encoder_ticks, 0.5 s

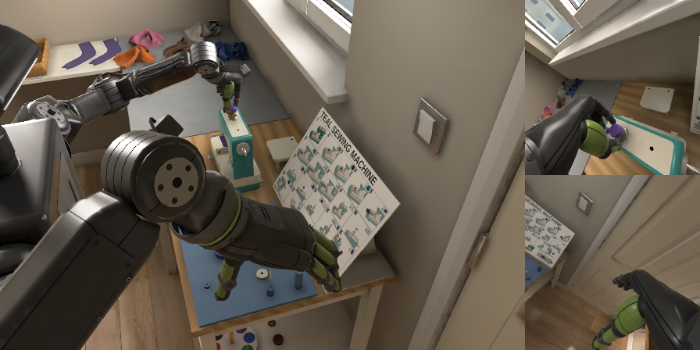R joints 8 117 32 111 -67 82 -146, 360 -334 511, 0 0 -100, 100 0 0, 96, tips 15 -12 123, 21 106 124, 4 106 125, -13 107 122, -28 104 102. L joints 48 62 -29 100 38 -100 64, 501 472 249, 0 0 -100, -64 -77 0, 14, tips 15 -26 125, 15 -67 126, 6 -43 74, -10 -40 66, -22 -39 59. Torso joints 425. Base. Camera 261 -632 930, 22 73 -64, 96 -30 -1
2144,3384,2416,3312,1282,2985,384,96,15,-12,123,21,106,124,4,106,125,-13,107,122,-28,104,102,2591,2756,1717,3186,2483,910,2771,14,15,-26,125,15,-67,126,6,-43,74,-10,-40,66,-22,-39,59,425,0,0,2048

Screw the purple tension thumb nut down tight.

2144,3384,2416,3312,1282,2985,384,96,15,-12,123,21,106,124,4,106,125,-13,107,122,-28,104,102,2591,2755,1717,3186,2484,910,2770,0,16,-39,122,17,-52,123,6,-43,72,-10,-40,64,-21,-39,59,425,0,0,2048
